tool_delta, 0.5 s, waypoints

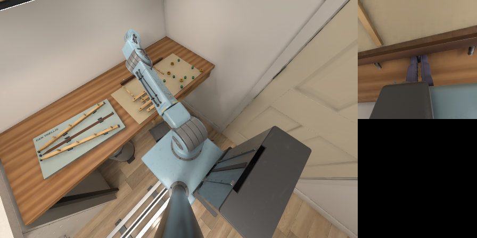R -268 647 763, 13 98 -13, -70 0 -71, 6. Base. Camera 1546, 0 90 44, 100 0 0

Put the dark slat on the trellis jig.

R511505463501469500494 B500500500
